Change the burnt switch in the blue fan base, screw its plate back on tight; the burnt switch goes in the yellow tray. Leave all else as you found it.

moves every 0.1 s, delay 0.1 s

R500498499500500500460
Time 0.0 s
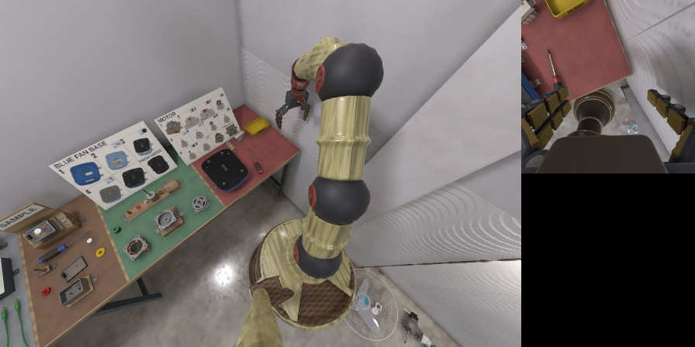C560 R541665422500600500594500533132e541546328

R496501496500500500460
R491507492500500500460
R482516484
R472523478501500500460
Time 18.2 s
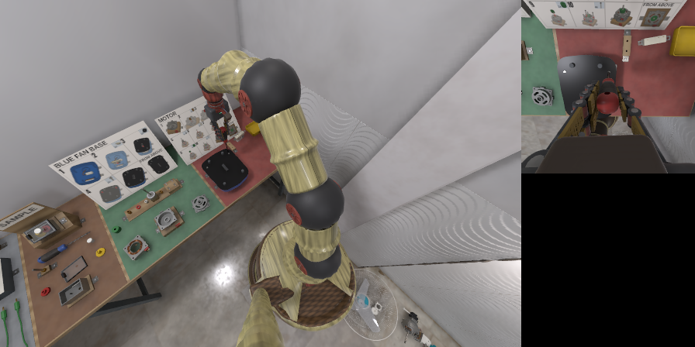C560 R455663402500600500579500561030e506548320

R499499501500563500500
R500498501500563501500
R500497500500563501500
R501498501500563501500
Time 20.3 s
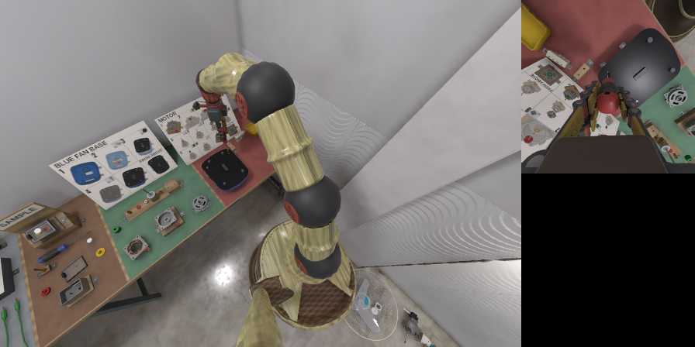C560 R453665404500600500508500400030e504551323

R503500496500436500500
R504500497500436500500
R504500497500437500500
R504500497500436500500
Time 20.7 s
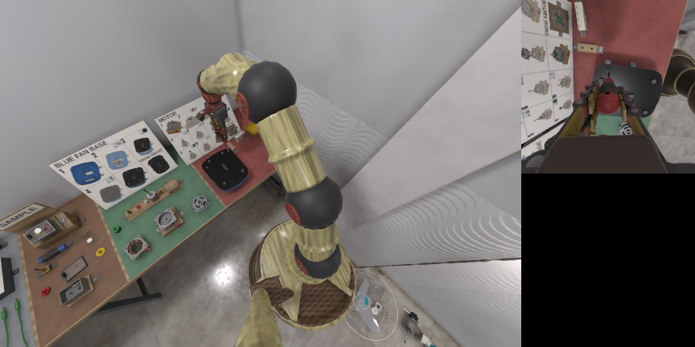C560 R454665403500600500588500453030e505550322

R504500497501436500500
R504500498501436500500
R504500499501436500500
R504500500500436500500
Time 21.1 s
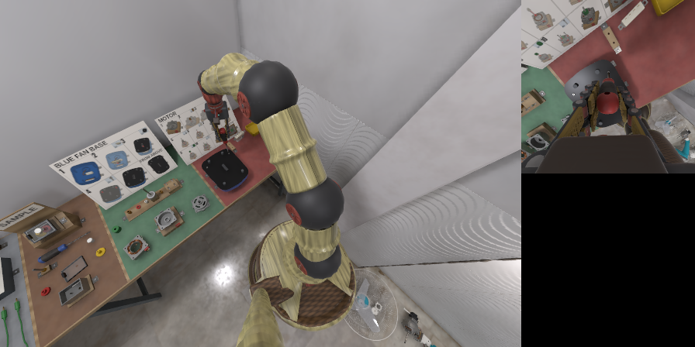C560 R455665402500600500595500530030e505550321

R503500500500436500500
R503500499501437500500
R503500499501436501500
R502500500500436501500
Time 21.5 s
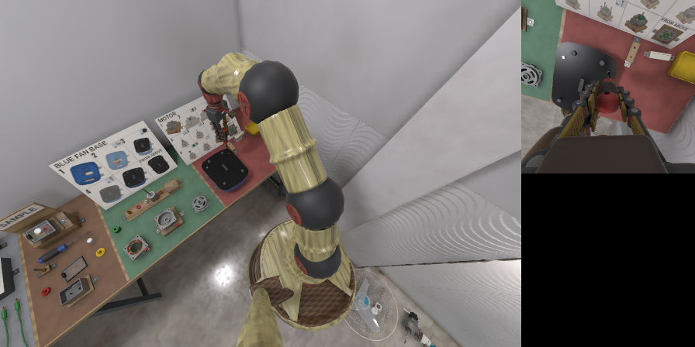C560 R456665402501600501526499597030e506549321

R502500501499436501500
R501500500499436501500
R501500499499436501500
R501500499499436501500
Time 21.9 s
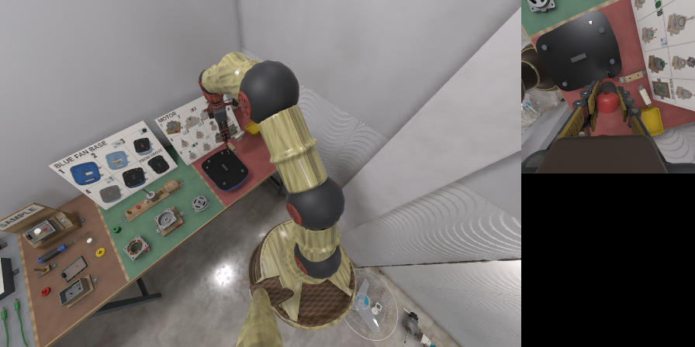C560 R456665403501600501450500586030e506550321

R500500499499436501500
R500500499498436500500
R500500499498440500500
R501500498498461500500
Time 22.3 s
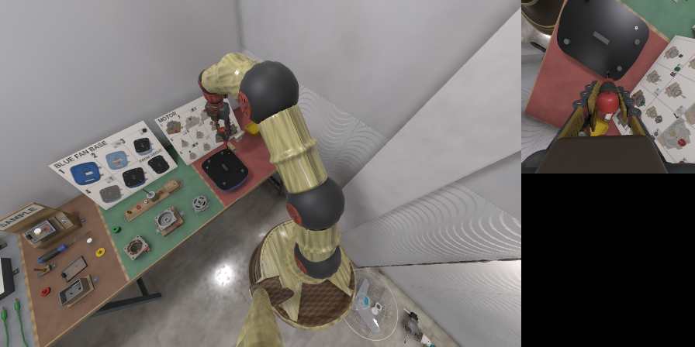C560 R455665404501600502401500514030e506550321

hold
hold
hold
R502496497
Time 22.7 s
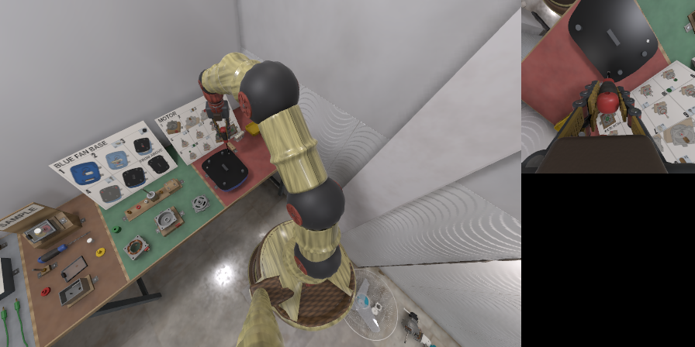C560 R455665404500600502400500491030e506550321

R502491497498504500500
R502490497498524500500
R503493498498547500500
R502498498499560500500
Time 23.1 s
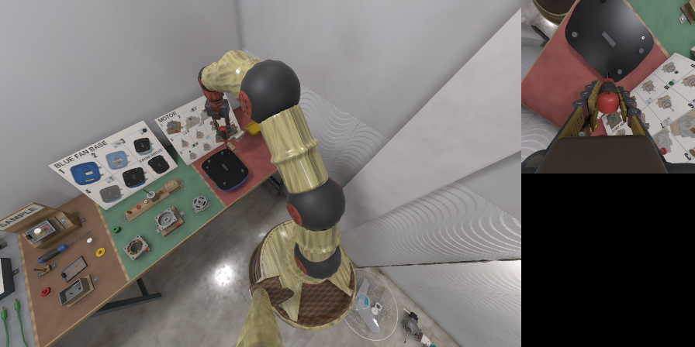C560 R456663403500600500401500513030e506549321

R502499498500563500500
R501498497500563500500
R501498497500563500500
R500498497500563500500
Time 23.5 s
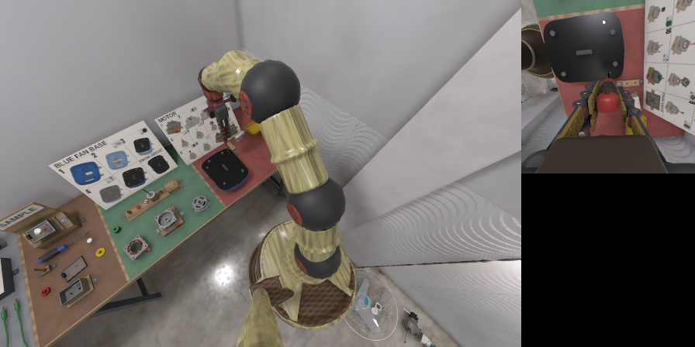C560 R456663403500600500458500591030e506549321

R500499497500563500500
R499498498500563500500
R499498498500563500500
R498498499500563501500
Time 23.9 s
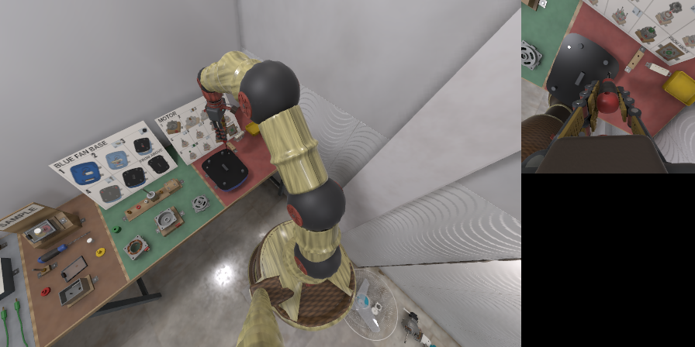C560 R455663402501600500544500590030e506549320

R498498499500563501500
R499498499500563500500
R500498499500564500500
R500498500500564500500
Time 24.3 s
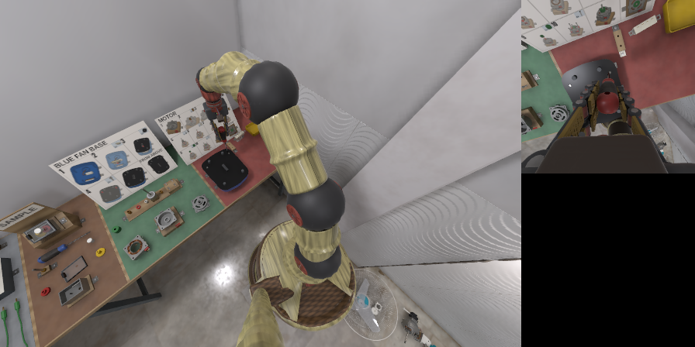C560 R454663402500600500595500532030e506549320

R499498501500563501500
R500498501500563501500
R501498501500563500500
R501498501500563500500
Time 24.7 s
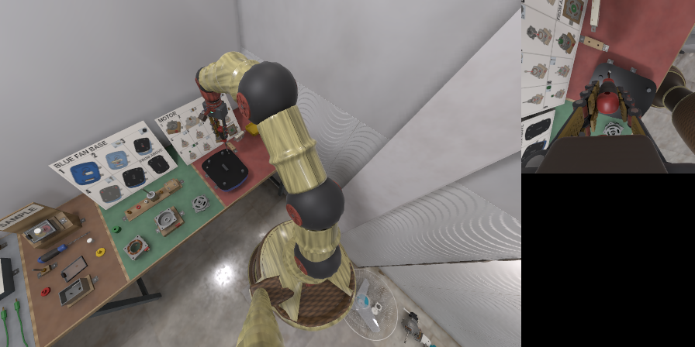C560 R453663403500600500584500445030e505550321

R501498501500563500500
R502498501500563501500
R502499501500559501500
R502503500500539500500
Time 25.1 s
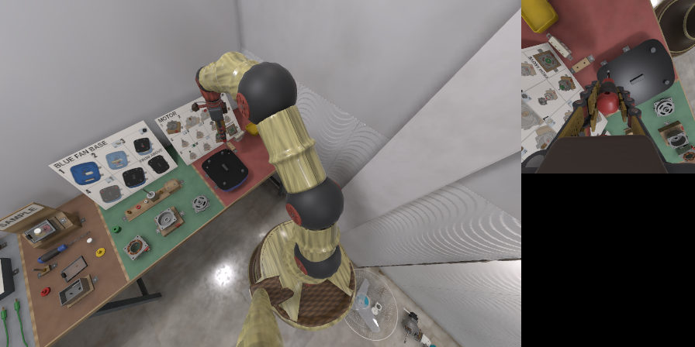C560 R453663403500600500510500401030e505550321

R502507500500512500500
R501506499501478500500
R501505498501452500500
R502504497501438500500
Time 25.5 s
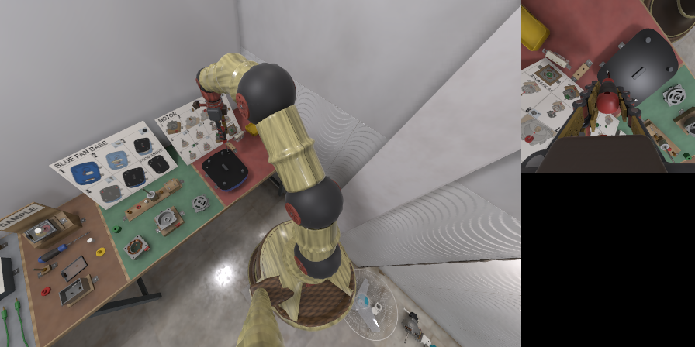C560 R453664404500600500508500400030e504551323

R503504498501436500500
R503503498501436501500
R504503497501435501500
R504503497501435501500
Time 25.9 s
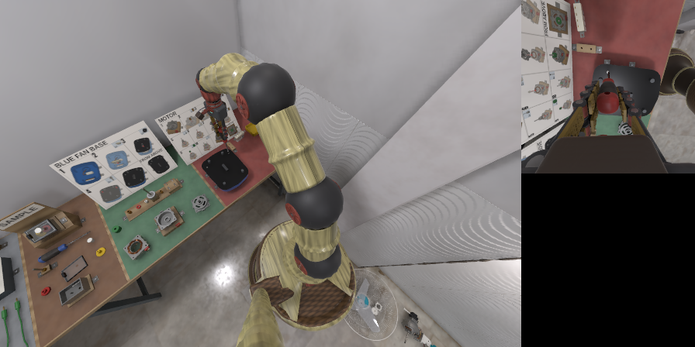C560 R454665403500600500589500454030e505551322

R504500497501436500500
R504500497500436500500
R504500498500436500500
R504500499500436500500
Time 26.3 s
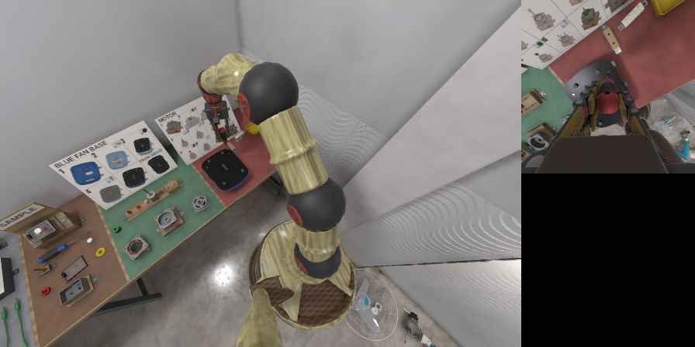C560 R455665402500600500595500530030e505550321

R504500499500436500500
R503500499500436500500
R503500500500436500500
R502500500500436500500
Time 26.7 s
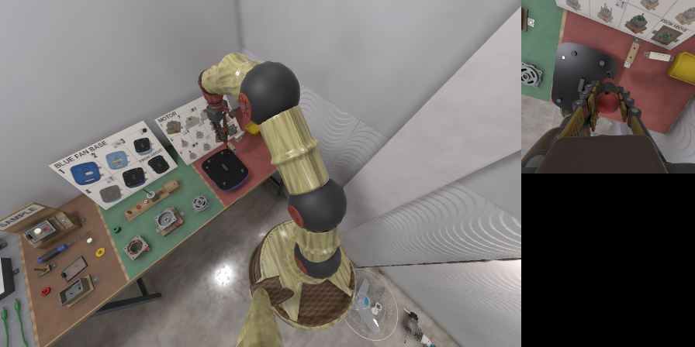C560 R456665402501600501536499593030e506550320

R502500500499436500500
R501500500499436500500
R501500500499436500500
R501500500499436500500
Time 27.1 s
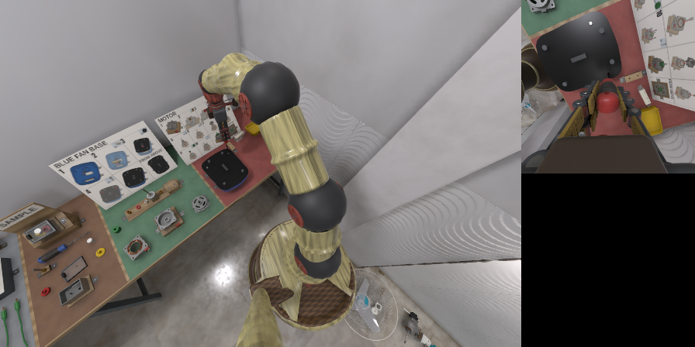C560 R456665403501600501449499586030e506550321

R501500499499436500500
R501500499499436500500
R501500499498440500500
R501501499498461500500
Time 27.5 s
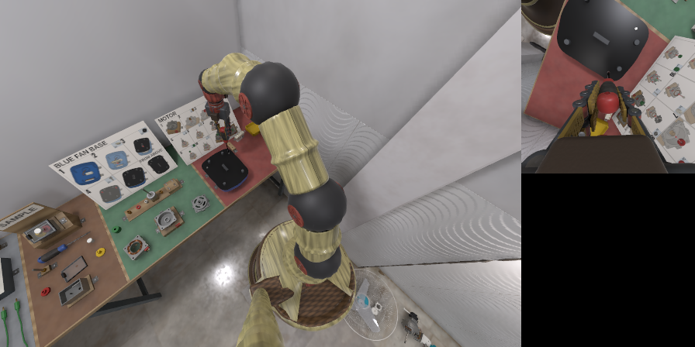C560 R455664404500600502400500505030e506550321

R501501498498484500500
hold
hold
R502496497
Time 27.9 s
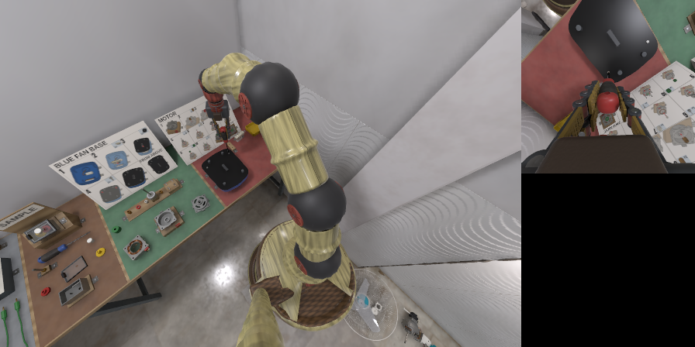C560 R455664404500600501400500491030e506550321

R502491497498504500500
R502490497498524500500
R503493498498548500500
R502498498500561500500
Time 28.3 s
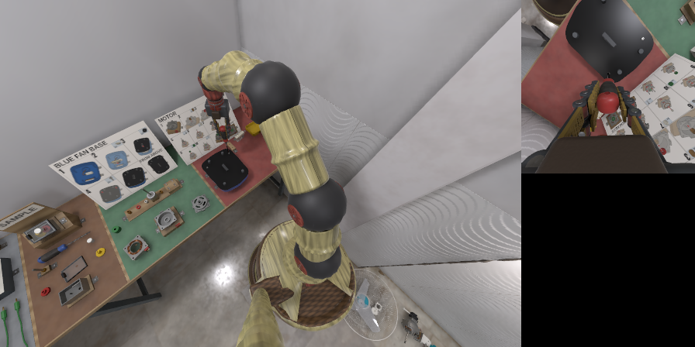C560 R456662403500600500403500524030e506550321

R501499498500563500500
R501498497500562500500
R501498497500563500500
R500498497500563500500
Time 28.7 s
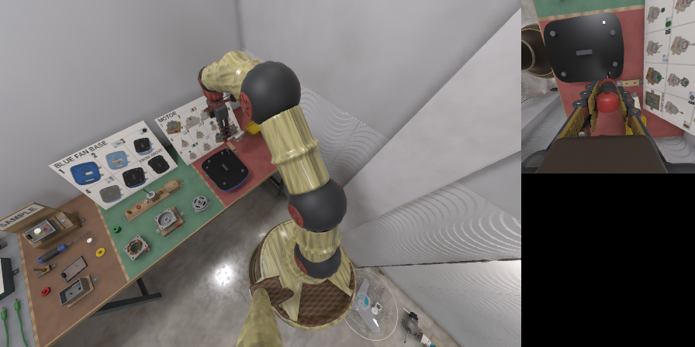C560 R456662403500600500458500591030e507549320

R500498498500563500500
R499498498500563500500
R499498498500563501500
R499498498500563501500
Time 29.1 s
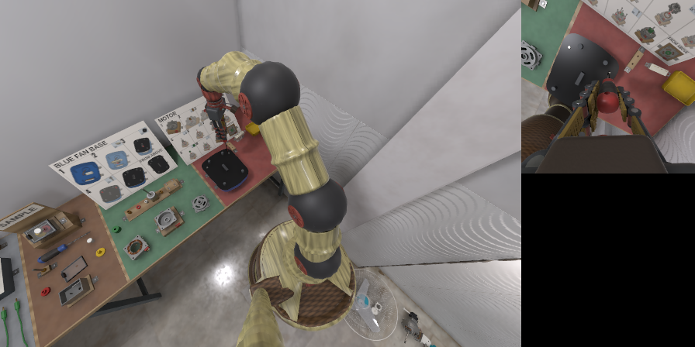C560 R455663402500600500544500590030e506549320

R499498499500564501500
R499498499500564500500
R499498500499563500500
R499498500500563500500
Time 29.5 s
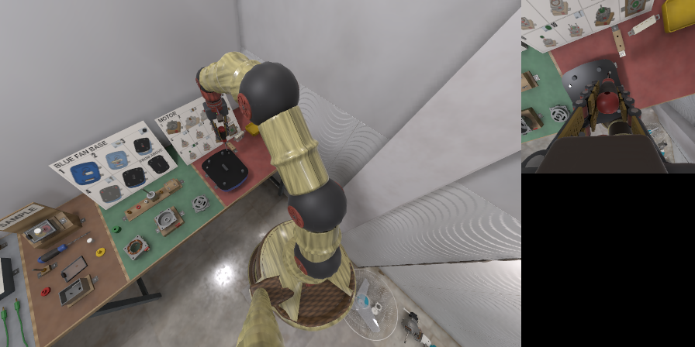C560 R454663402500600500598500521030e506550320

R500498501500563501500
R500498500500563501500
R500498501500563501500
R501498501500563500500
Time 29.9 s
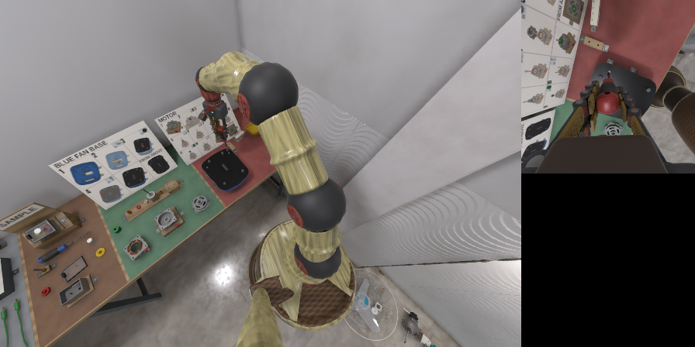C560 R453663403500600500577500437030e505550321

R501498502500563500500
R502498501500563500500
R502500501500559500500
R502504500500539500500
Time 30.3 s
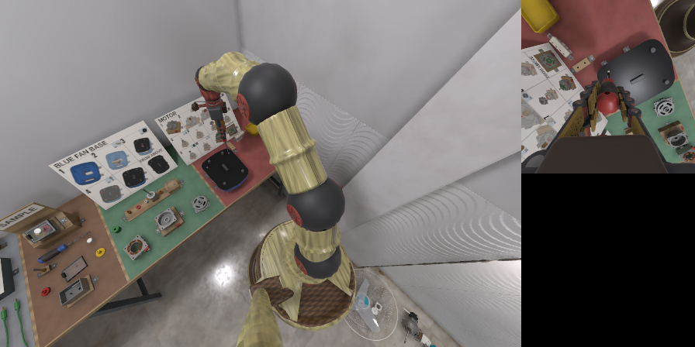C560 R453663404500600500501500400030e505551321

R502508499500512500500
R502506498500478500500
R501503497500452501500
R502501496500439501500
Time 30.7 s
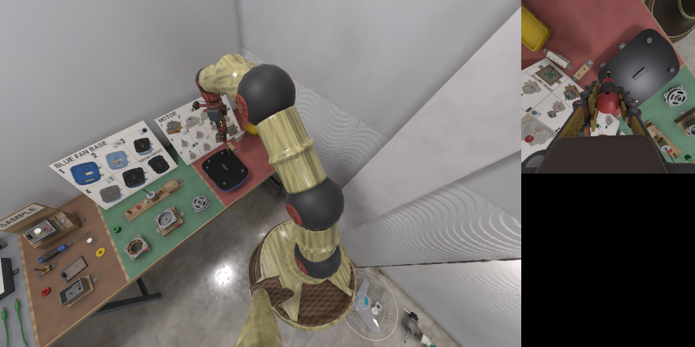C560 R453664404501600500509500400030e504551322

R502501497500436500500
R503500497500436500500
R503500497500436500500
R504500497500436500500
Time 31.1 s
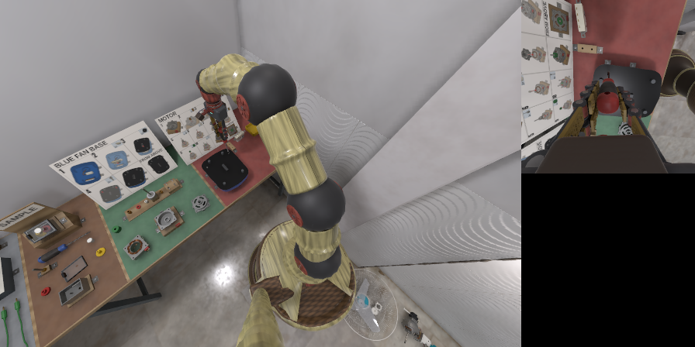C560 R454664403500600500588500453030e505551321

R504500497500435500500
R504500498500435500500
R504500499500436500500
R504500499500436500500
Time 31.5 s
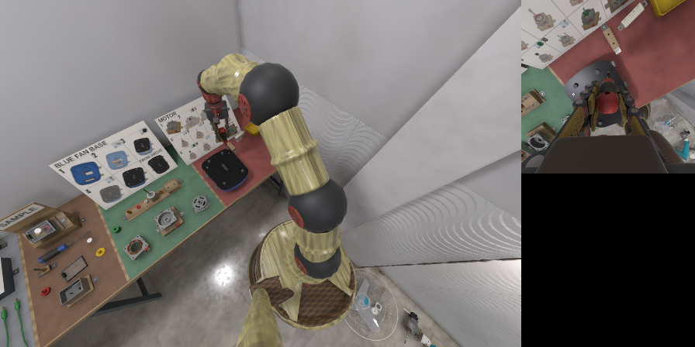C560 R455664402500600500591500540030e506550321

R503500499500436500500
R503500499500436500500
R503500500500436500500
R503500500499436500500
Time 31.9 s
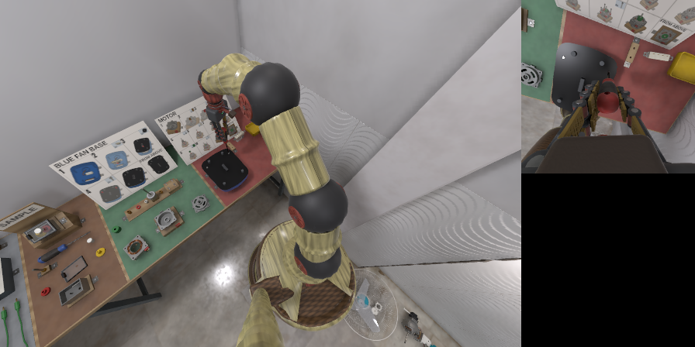C560 R456664402501600501526499597030e506550320

R502500500499436500500
R502500500499435500500
R501500500499435500500
R501500500499436500500
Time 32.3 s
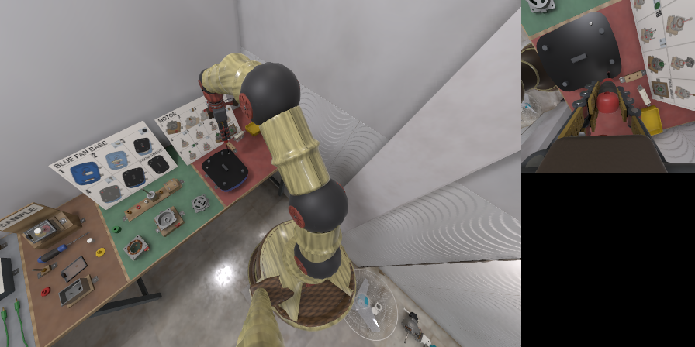C560 R456664403500600501449499586030e506550320

R501500499499436500500
R500500499499436500500
R500500499499440500500
R501500499498461500500
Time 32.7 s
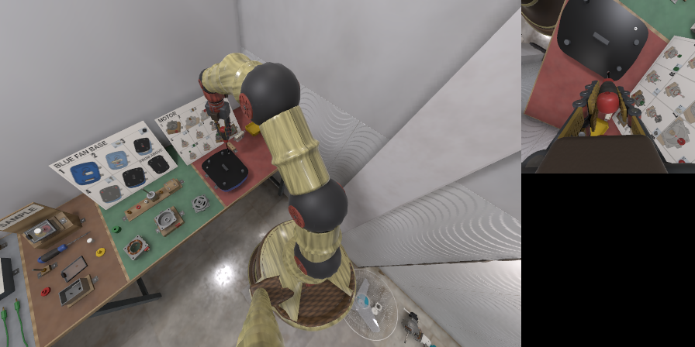C560 R455664404500600502400500505030e506550321

R502501498498483500500
hold
hold
R501495497
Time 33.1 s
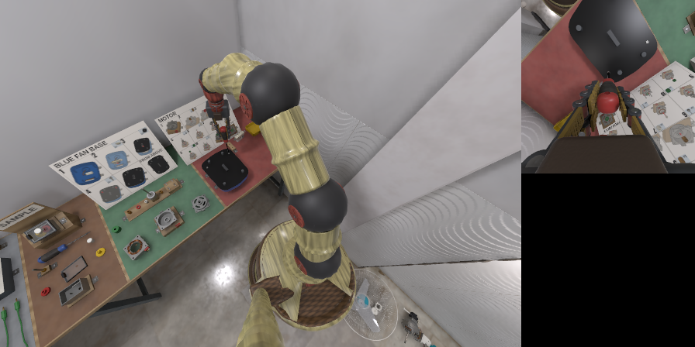C560 R455664404499600501400500491030e506550321

R501491497498504499500
R502490497498525500500
R503494498499548500500
R503497499500560500500
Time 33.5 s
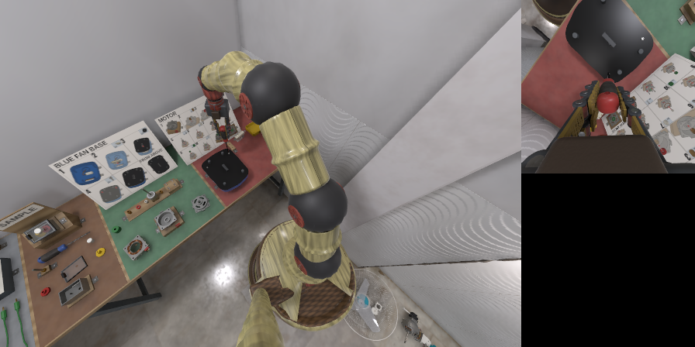C560 R456662403500600500403500524030e507550321

R501498498500562500500
R500498498500563500500
R500498497500563500500
R500498497500563500500
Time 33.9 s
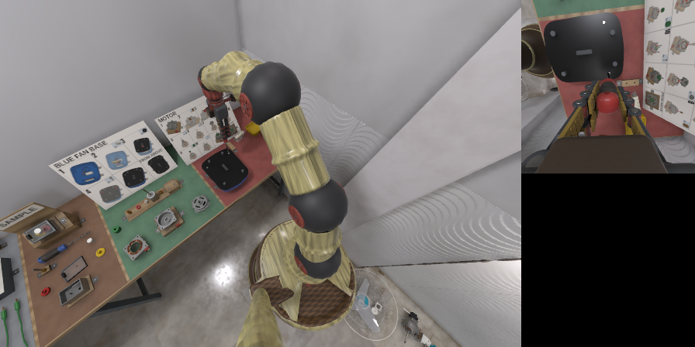C560 R455662403500600500458500591030e507550320

R500498497500563500500
R500498498500563500500
R499498498500563501500
R499498499500564501500
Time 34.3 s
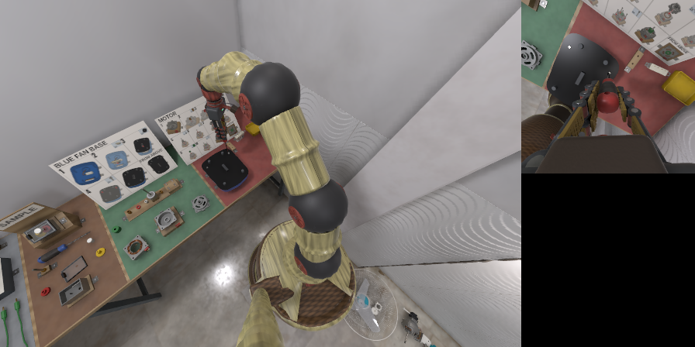C560 R455662402501600500534500594030e506550320

R499498499500564500500
R499498499500563500500
R499498499500563500500
R499498500500563501500
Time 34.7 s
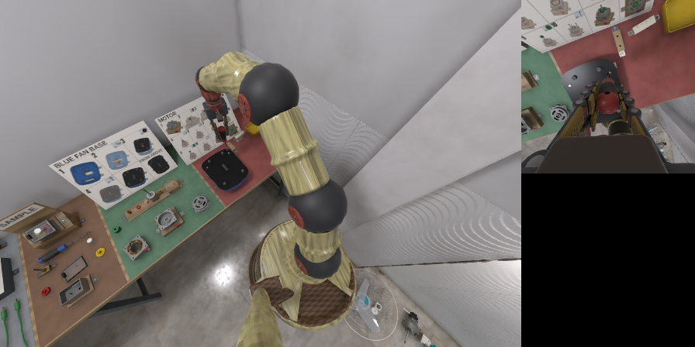C560 R454662402501600500595499532030e506550320

R499498501500563501500
R500498501500563501500
R501498501500563500500
R501498501500563500500
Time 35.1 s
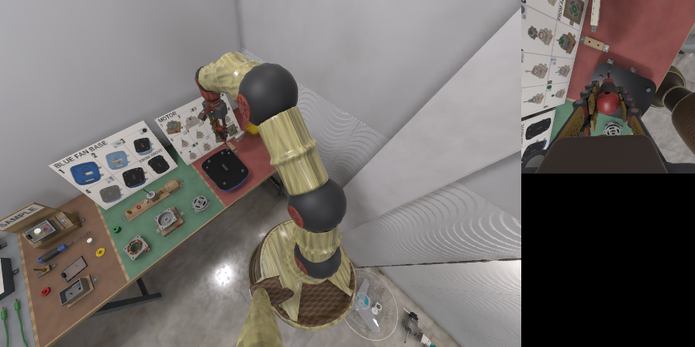C560 R453662403500600500584500446030e505550320

R501498501500563500500
R502498501500563501500
R502499501500559501500
R502503500500539500500
